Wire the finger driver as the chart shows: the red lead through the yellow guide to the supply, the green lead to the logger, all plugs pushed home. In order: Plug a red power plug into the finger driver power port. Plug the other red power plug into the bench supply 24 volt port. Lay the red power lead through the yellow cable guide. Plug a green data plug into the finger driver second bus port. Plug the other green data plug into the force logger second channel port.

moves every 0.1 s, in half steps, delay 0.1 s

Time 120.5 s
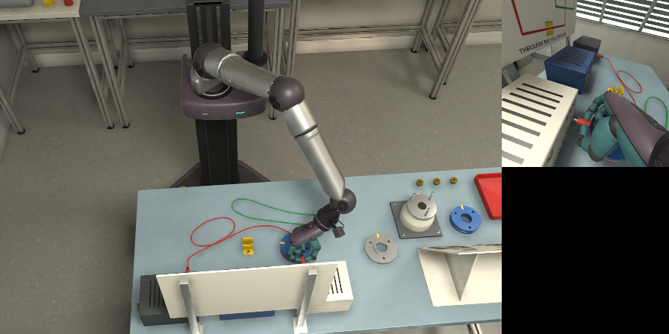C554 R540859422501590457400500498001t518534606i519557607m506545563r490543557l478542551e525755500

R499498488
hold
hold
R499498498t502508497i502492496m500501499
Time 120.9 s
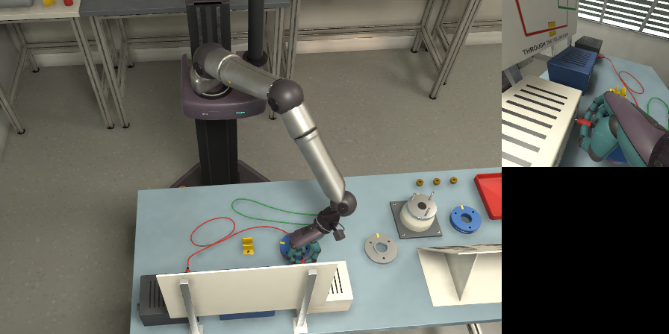C554 R540859420501590457400500498001t518534606i519557607m506545563r489543556l478542551e524757498

R499498498t502509496i502491495
Rt502511495i502489494
Rt502512494i502488493
R499498498t502515492i502486491
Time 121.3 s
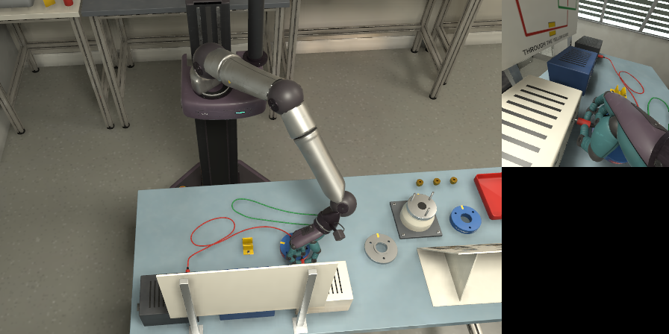C554 R540859420501590457400500498002t518535606i519557607m506546563r489543556l478542551e524757498

R498496494i503486491
R498496487
R500494483
R499494481
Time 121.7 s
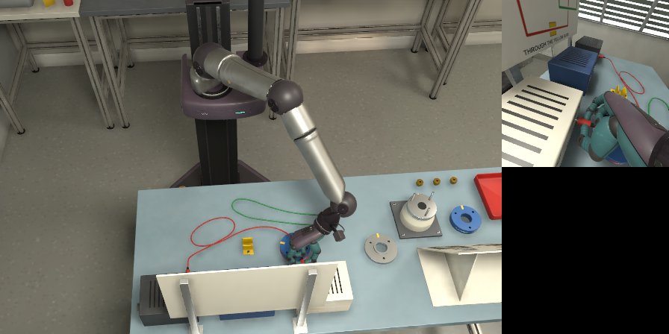C554 R540859420501590457400500498001t517535606i519557607m506546562r489543556l478542551e524757498

R499494478
R499494478
hold
R498494487
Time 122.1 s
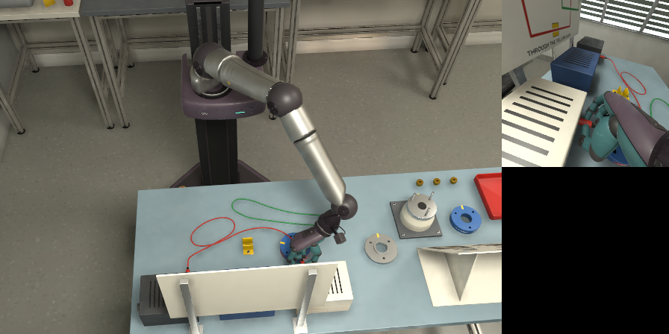C554 R540859418501590457400500498001t516536605i519557607m506546562r489543556l478542551e524759497

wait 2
R497494495t504509496i502490495
R496494501t501502499i500497499
R497496502t500498500i500501500
R498496504t500496501i499504500
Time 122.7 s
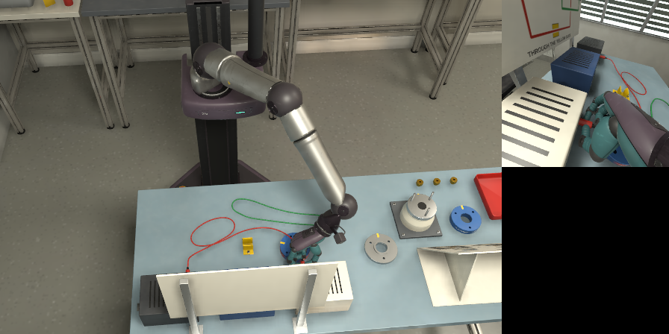C554 R540858418501590457400500497002t515535606i519557608m506546562r489543556l478542551e524759497

R497500517508494501500t500493500i499508500m500500501r500499501l500500501
R495504531517486503500t500488500i498513499m500499505r500498503l501498503e499482506
R496514542524478503500t501492500i499509500m500499506r501497504l501497504
R496520542524478503500t502497500m500500506r500498506l500499504
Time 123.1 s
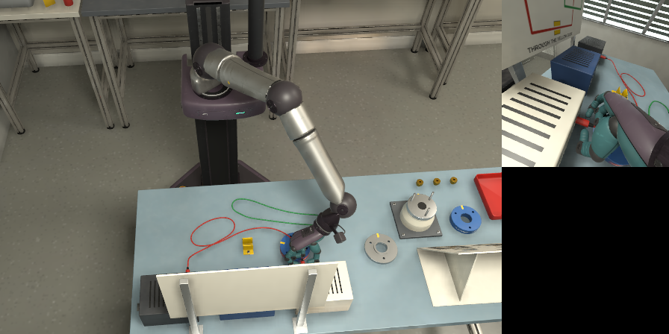C554 R540859420502592462400500493017t515525606i517568607m506545566r490542558l478541553e523757497

R498516531517484500500m500500506r500500504l500500503
Rm500499505r500500504l500500503
Rm500499504
Rm500499503r500500502l500500502
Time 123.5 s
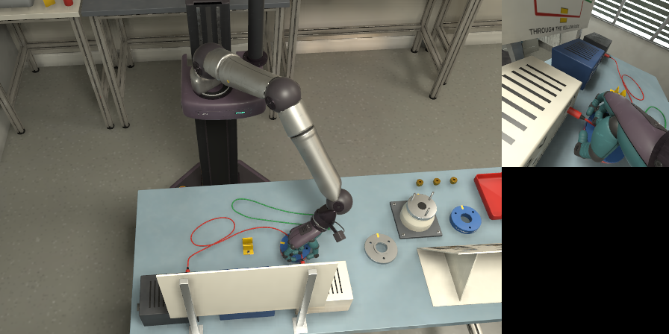C554 R540862425505596471401500484018t517524606i517570608m506544573r490540564l478540558e522754498

Rr500500502
Rl501500501
Rt501504501i501495500
hold
Rt500504500i500495500m500501500
Ri500495500
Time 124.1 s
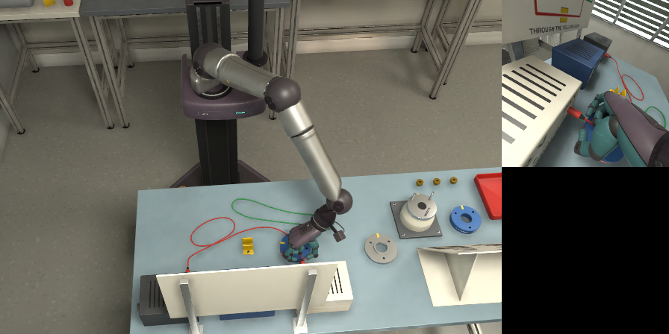C554 R540862425505596471401500484013t517527607i518567608m506543575r490540566l479540559e522754498

Rt500502500i500495500
Rt500502500i500495500
Rt500503500i500495500
Rt500503500i501495500
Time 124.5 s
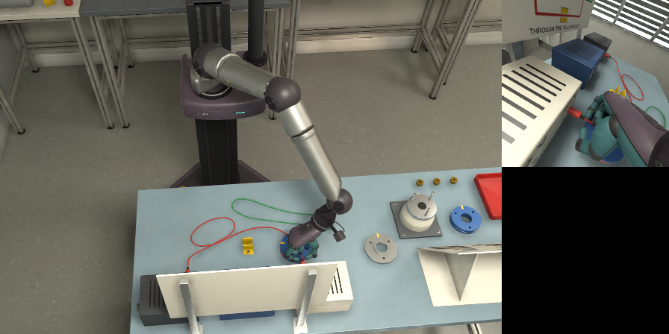C554 R540862425505596471401500484008t517530607i518561608m507544574r490540566l479540559e522754498

Rt500504500i501495500
Rt500504500i500495500
Rt500504500i500495500
Rt500503500i500495499
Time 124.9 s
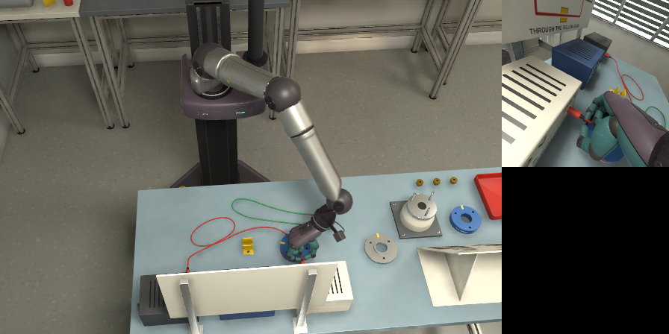C554 R540862425505596471401500484000t517534607i519555608m507544574r490540566l479540559e522754498

Rt500503500i501495499
Rt500503500i501496499
Rt500504500
Rt500505500i500498499
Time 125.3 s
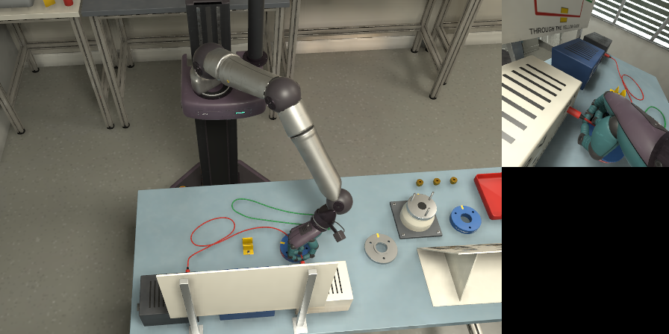C554 R540862425505596471401500484000t517538607i520550608m507544574r490540566l479540559e522754498

Rt500506499
Rt500506499
R496498508500490500500t501506498
R490496517500476500500t501507498
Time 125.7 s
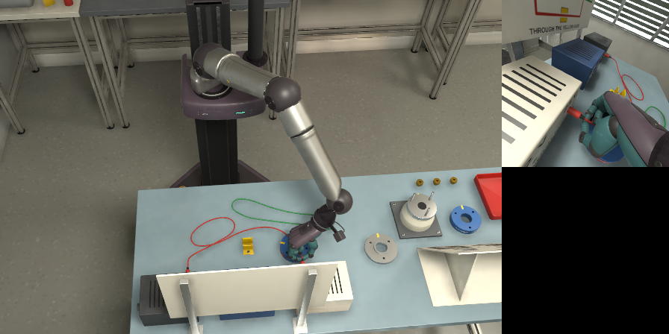C554 R540862425505596471401500484000t517540608i519551609m507544574r490540566l479540559e522754498

R486492525500460500500t501503498i501498498
R480490531500452500500t501505496i501495496m500500498r500500498l500500499
R480490531500450500500t502507495i502492495m500500497r500500497l500500497
R478490531498450501500t502508495m500500497r500500497
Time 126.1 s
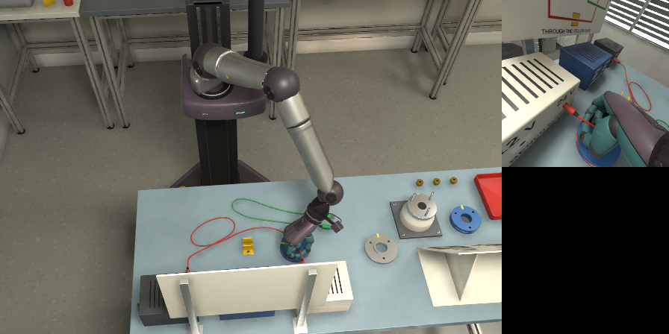C554 R538861430512596473409500460000t517541607i519551608m507544573r490540565l479540558e520744501

R474490529500450500500m500500497r500500497l501500497e498452531
R473490527500450500500m500500497r500500497
R470490526500450500500m500500497r500500497l501501498
R466490524500450500500m500500497r500500497l500500498
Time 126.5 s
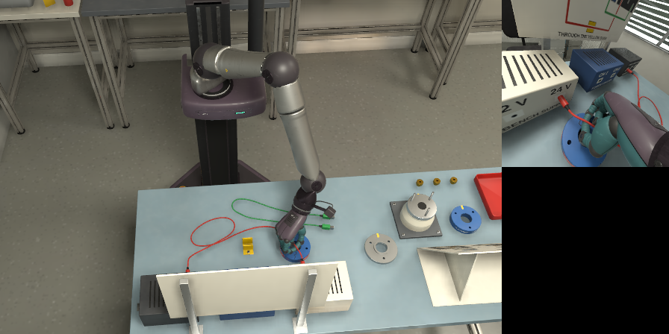C554 R534860433518596477422500438000t517541607i519551608m507544570r490540561l479540555e520738505

R465492523500452500500m500500497r500500497l500500498
R463494521500456500500m500500497l500500498
R464494518500460500500m500500497r500501498l500501498e498484511
R460496519500460500500m500500497e451476476
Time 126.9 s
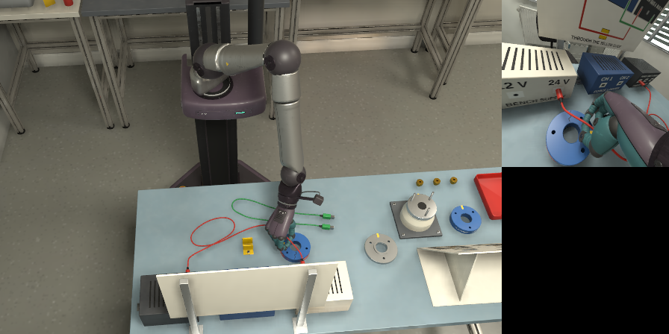C554 R529858437523596482442499419000t517541607i519551608m507544566r490540558l479540553e521733511

R456496517500460500500r500501499l500501499e406468447
R448494517500456500500m500501498r499501499l500501499
R447492518502452499500r499501499
R438490520500450497500r499501499
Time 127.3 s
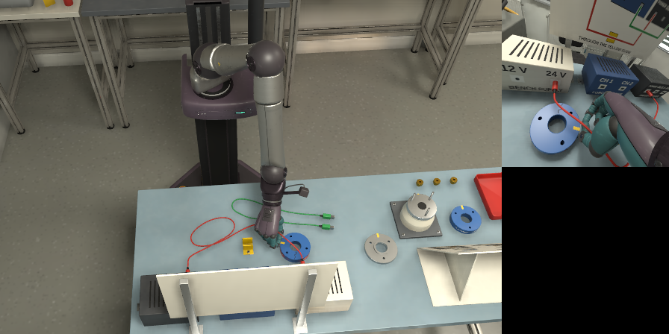C554 R521858440526596490465500406000t517541607i519551608m507545563r490542557l478542551e504727503

R431488520499448498500r500502499
R417488518499454498500
R402490514499462498500
R388494508499474498500
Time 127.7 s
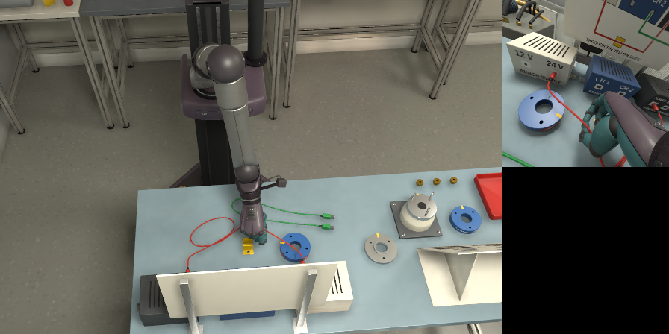C554 R510857443528596497489500401000t517541607i519551608m507545562r490543556l478542551e484725497

R381500506499482498500
R389502503
R404502502500494500500
R424502500500496500500
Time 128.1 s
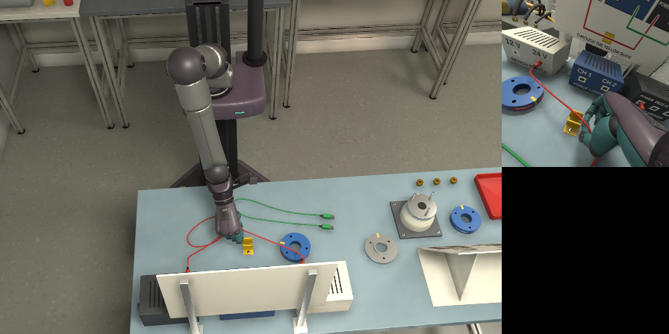C554 R491857444529596499499500400000t517541607i519551608m507545562r490543556l478542551e459725495

R441502500
R460502499
R478500501
hold
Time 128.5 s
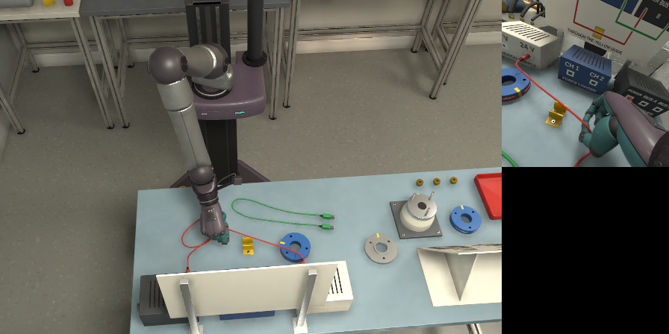C554 R482857444529596500500500400000t517541607i519551608m507545562r490543556l478542551e447726497

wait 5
R501500502
hold
hold
hold
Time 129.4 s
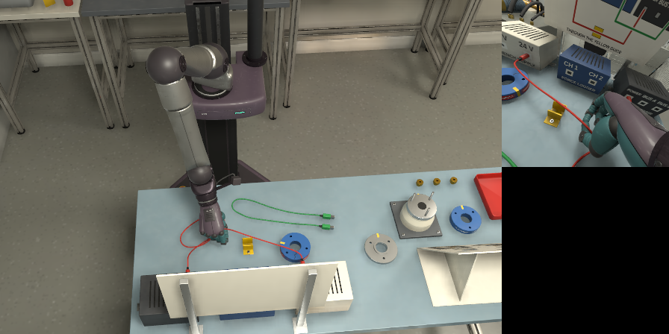C554 R482857444529596500500500400000t517541607i519551608m507545562r490543556l478542551e446727497

hold
hold
R500498503
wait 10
R498512501
R496528501
R493540500
R493540500
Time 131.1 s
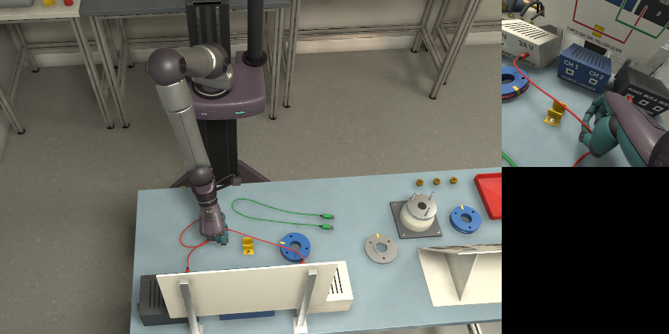C554 R482859444529596500500500400000t517541607i519551608m507545562r490543556l478542551e446728496

R494536499
R497530502
R497520502
hold
